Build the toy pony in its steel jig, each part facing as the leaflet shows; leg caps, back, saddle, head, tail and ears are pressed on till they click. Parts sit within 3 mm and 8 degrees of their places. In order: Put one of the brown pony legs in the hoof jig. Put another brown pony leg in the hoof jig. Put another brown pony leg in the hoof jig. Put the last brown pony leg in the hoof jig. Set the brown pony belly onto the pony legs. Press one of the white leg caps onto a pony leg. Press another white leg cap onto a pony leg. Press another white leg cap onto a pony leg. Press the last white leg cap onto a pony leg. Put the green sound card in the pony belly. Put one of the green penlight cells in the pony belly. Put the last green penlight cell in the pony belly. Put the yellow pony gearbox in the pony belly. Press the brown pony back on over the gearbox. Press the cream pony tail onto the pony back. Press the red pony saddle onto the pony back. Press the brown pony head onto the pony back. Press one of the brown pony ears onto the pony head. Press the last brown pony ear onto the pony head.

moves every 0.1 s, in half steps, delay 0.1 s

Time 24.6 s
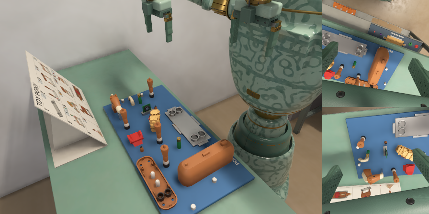C540 R494589449500600501559500419110e491555518 L562583404501600500559500419110e603519346

hold
B502499496
B507495487
L498500500 B513490476
B517487468
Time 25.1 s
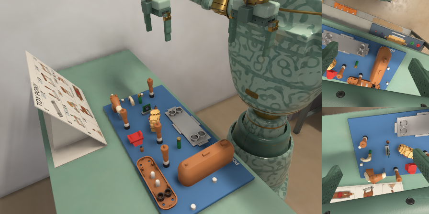C540 R491589453500600501556501417110e490555522 L558583405501600500556500417110e596519346

R496502503 L496500503 B518486466
B517488469
B512491478
hold
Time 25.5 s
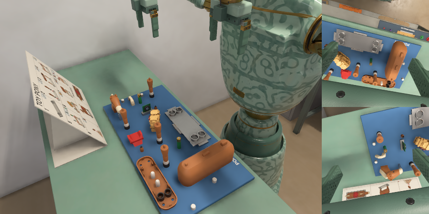C540 R482589464501600501549500413110e488555533 L545583411501600500549500413110e579519348

hold
hold
hold
hold
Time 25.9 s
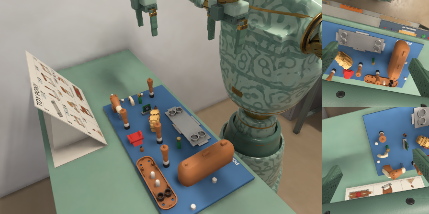C540 R483589465500600501548500412110e488555533 L545583411501600500548500413110e578519348

hold
hold
hold
hold
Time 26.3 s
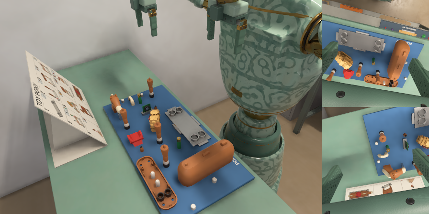C540 R482589465501600501548500412110e488555533 L545583411501600500549500413110e578519348

R500502500500500500460 L498502500500500500460
R500514498500500500460 L487512494500500500460
R499532494500500500460 L471526486500500500460
R496556488500500500467 L450544478500500500464
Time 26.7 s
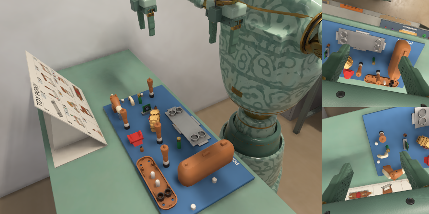C540 R482592464501600501548500412066e487557533 L542586410501600500549500413068e576521348

R494576487 L433558473
R493588485 L424566468
R493592483 L421568466
R495594483500502500500 L421570466
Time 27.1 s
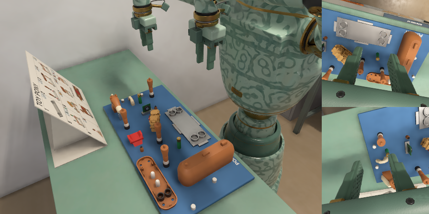C540 R481610461501600501548501413041e485565532 L526599403502600501549500413041e566531345

R493596483 L420570467500502502500
R493588485 L420570467
R494578489 L419572465
R499558492 L421572466
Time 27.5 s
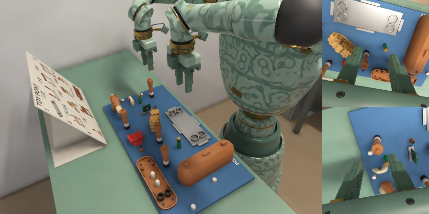C540 R480629458501600502548501412041e483573529 L510614396502600501548500412041e557544345

R499538494 L421572466
R500518498 L426568468
L434564470
L452552480
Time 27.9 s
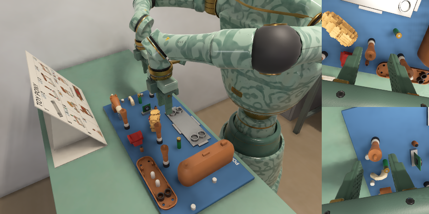C540 R479634457501600501548501412041e483575529 L494628389502600501548500412041e550557347

L470536489
L485518494
hold
hold
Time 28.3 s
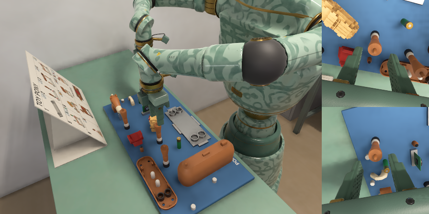C540 R479634457501600501548501412041e483575529 L490634388501600501548500412041e548562349

hold
hold
L502498502
L502496502
hold
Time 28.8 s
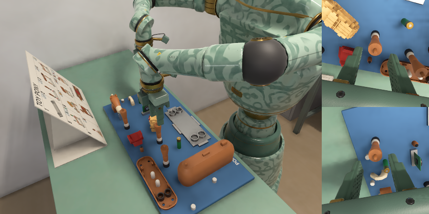C540 R479634457501600501548501412041e483575529 L490633388501600501548501412041e548562349

hold
hold
L500512500
L500526500
L500540500
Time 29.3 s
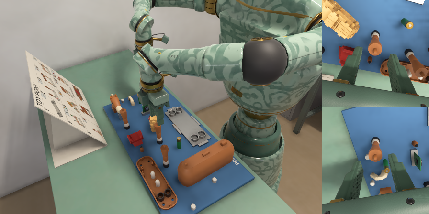C540 R479634457501600501548501412041e483575529 L490635388501600501548501412041e548563349

L500544500
L500538500
L500528500
L502514502
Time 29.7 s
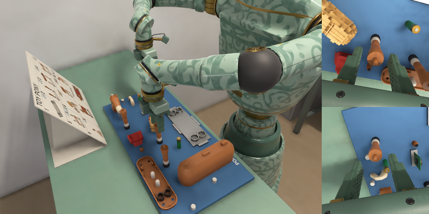C540 R479634457501600501548501412041e483575529 L490643388501600501548500412041e547568349

hold
hold
L500498500500502500460
hold
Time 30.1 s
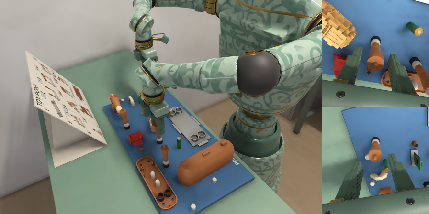C540 R479634457501600501548501412041e483575529 L490644388501600501548501412041e547569349

hold
hold
L502496500
L502482500
L506462499
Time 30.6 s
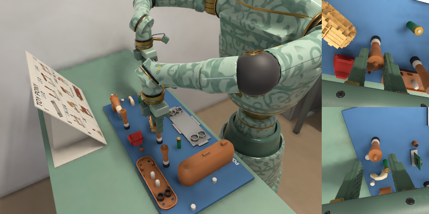C540 R479634457501600501548501412041e483575529 L490644388501600501547500412023e547568349

L520448501
L539442502
L565448499
L585460500
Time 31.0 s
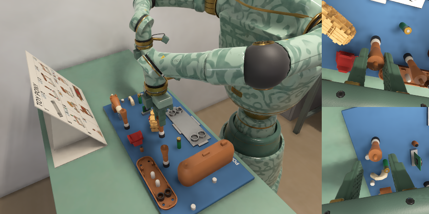C540 R479634457501600501548501412041e483575529 L495633388500600501547501412023e552559344

L597476500
L600492502
L585512502
L565528499
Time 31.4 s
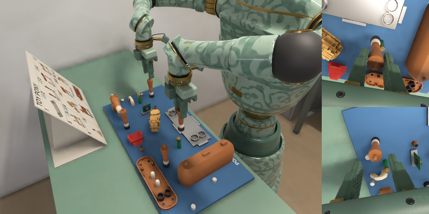C540 R479634457501600501548501412041e483575529 L513629388500600501547501412023e559554337

L536536500
L516536501
L506522501
hold
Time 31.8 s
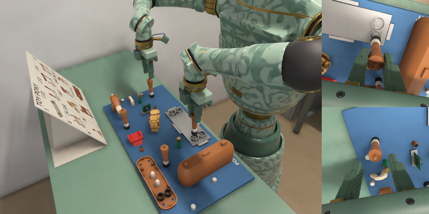C540 R479634457501600501548501412041e483575529 L521637388501600501547500412023e562557334

hold
hold
L500508502
L500518502
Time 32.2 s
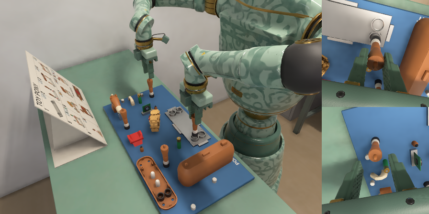C540 R479634457501600501548501412041e483575529 L522637388501600501547500412023e562557334

L500520500
L500518500502498502500
L500516500
L502514500
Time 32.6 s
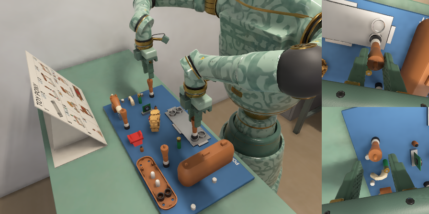C540 R479634457501600501548501412041e483575529 L521641388501600502548501412023e561561334

hold
hold
R500512500
R500526500
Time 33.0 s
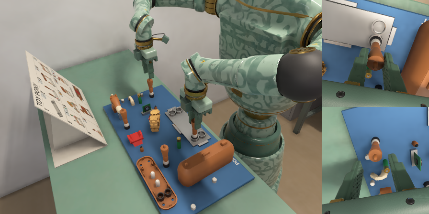C540 R479634457501600501548501412041e483576529 L521642388501600502548501412023e561561334

R502540502
R502546502
R500540500
R500528500498500500500
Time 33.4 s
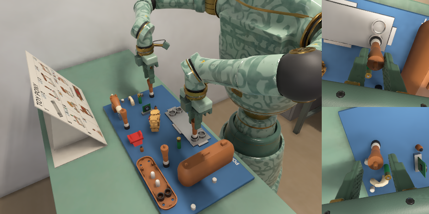C540 R480643458501600501548501412041e483580528 L521642388501600502548501412023e561561334

R500514500
hold
hold
R502500500500500502460 L500502500500500500515
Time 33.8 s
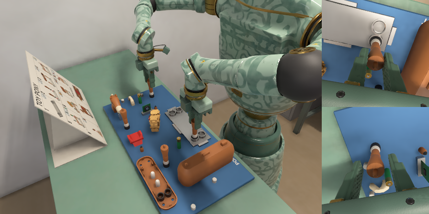C540 R480646458501600501548500412041e483581529 L521642388501600502548501412023e561561334

L500502502500500500506
hold
hold
R500496500 L502496500
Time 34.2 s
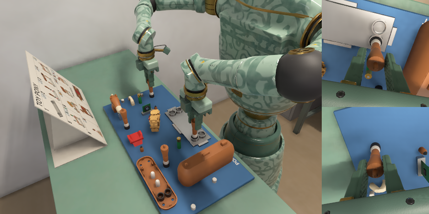C540 R480646457500600501548501412023e483581529 L521643388501600502548501412029e561561334

R504484497 L502482500
R509472492 L497468496
R526468475 L486462486
R543470454 L473464472
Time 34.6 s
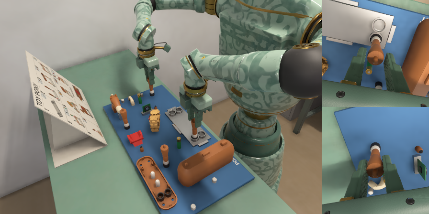C540 R482642455500600501548501412023e482579527 L520638387501600502548501412029e562558333

R558474436 L454470453
R567478428 L439478439498500500511
R571484426 L432484432
R571488427 L430488430
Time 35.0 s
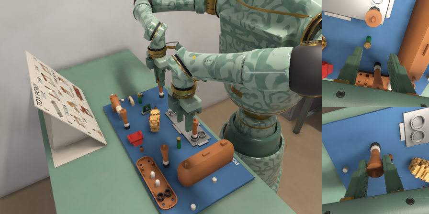C540 R495637441499600501548501412023e477578510 L509632376501600501548501412040e563558333

R568494432 L435494436
R559500440 L444500444498500500500
R542508457 L461506462
R524514476 L476510478
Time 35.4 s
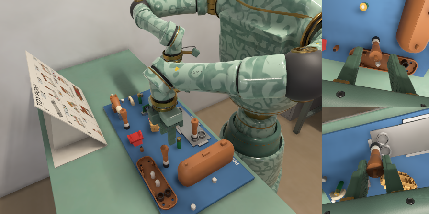C540 R507637428499600501548501412023e476580493 L497632364501600502548501412040e560561334

R511510492 L490510491
R504504497
hold
hold
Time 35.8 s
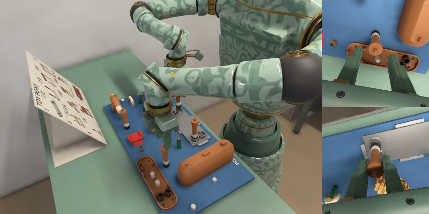C540 R508639427500600501548501412023e476581491 L496634363501600501548501412040e560563335

R500508500
R502516500 L500498500
R502520500e502522502
R502518500e502520502
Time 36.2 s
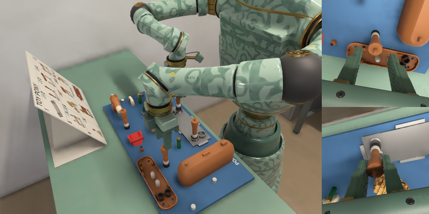C540 R508641427500600501548501412023e476583491 L496633363501600501548501412040e560563335

R500516500
R500512500
R500508500
hold
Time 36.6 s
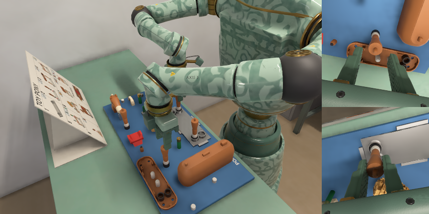C540 R508644427500600501548501412023e477585491 L496633363501600501548501412040e560562335

hold
R500500500 L500512500
R500498500 L500526500
L502540502
L502544502
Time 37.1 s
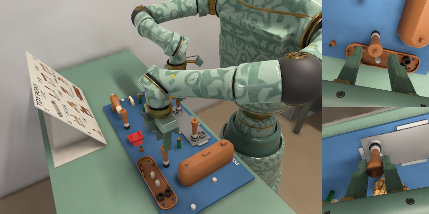C540 R508644427500600501548501412023e477585491 L495637363501600501548501412040e559565335

L502538502
L500526500
L500514500
hold
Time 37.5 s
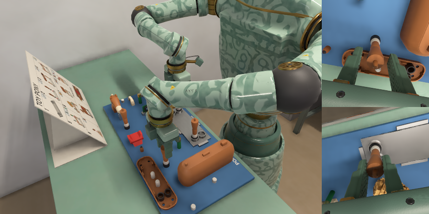C540 R508644427500600501548501412023e477585491 L496645363501600501548500412040e558569335

hold
R502500500500500500514 L502498502500500500460
R502500500500500500506
hold
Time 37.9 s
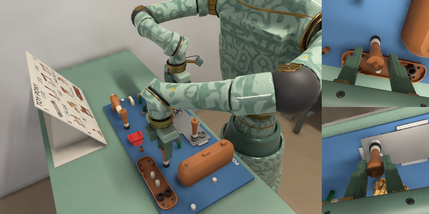C540 R508644427500600501548501412036e477585491 L496645363501600501548501412024e558569335

R500498502 L500498500
R500496502 L500496500
R500480502 L500480500
R496464499 L502458502
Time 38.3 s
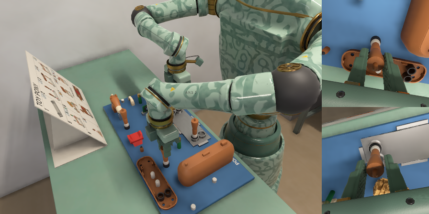C540 R508643427500600501548501412029e477584491 L496644363501600501548500412023e559568335

R476454492 L512430510
R451456484 L523414518
R425466476 L538412534
R408478469500500500512 L555422550
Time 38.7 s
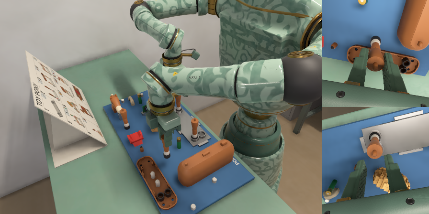C540 R501635425500600501548501412029e476578492 L499629365500600501548501412023e562558334

R397486466 L569436560
R395492465e501492482 L575446565
R395496465 L578452568
R397500464 L578458568
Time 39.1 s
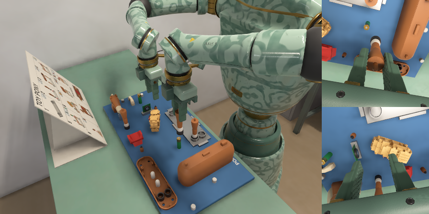C540 R480632417501600501548501412041e476575488 L513617378500600500548500412023e568546333

R401502468 L571478563
R412504470 L561504553
R436510478 L543542538
R459514486 L526574524
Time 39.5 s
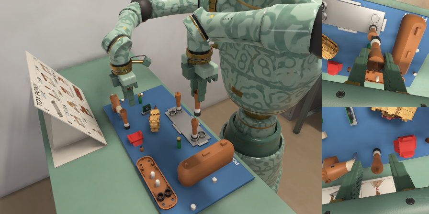C540 R462633412501600501548501412041e477574481 L525613389500600500548500412023e569542335

R481512493 L512592512
L507590505
L502570502
R502498502500502500500 L502548500
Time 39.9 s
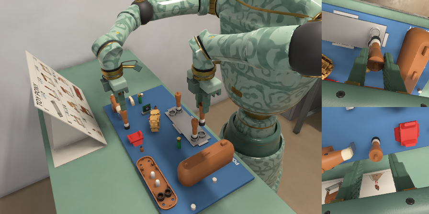C540 R456635410500600501548501412041e478575478 L528633392502600500548499412023e563553335

L502524500
hold
hold
hold
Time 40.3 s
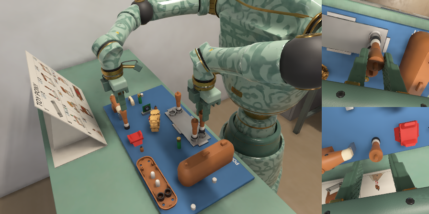C540 R457635410500600501547501412041e478574478 L528637392501600500548500412023e562555335

R500500500
L500500502
L500508502
L500518502
L500520500
L500516500
